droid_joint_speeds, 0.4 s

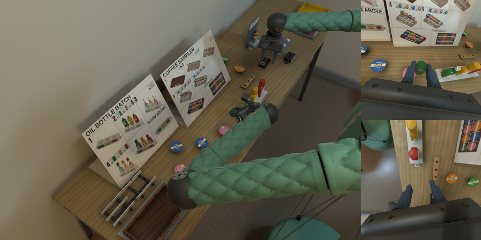R joints 12 68 -22 123 67 -94 122, 572 -461 198, 0 0 -100, 99 11 0, 44. L joints 64 26 -105 125 2 -79 -90, 586 -106 152, 73 -31 -61, -39 -92 0, 26. Torso joints 859. Base. Camera 280 895 1270, 33 -57 -75, -87 -50 -1

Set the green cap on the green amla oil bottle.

[0.01, -0.01, -0.01, 0.00, 0.00, -0.01, 0.01, 0.60, -0.06, -0.41, -0.01, -0.10, 0.01, -0.15, -0.06, 0.99, 0.000, 0.000, 0.000, 0.000]
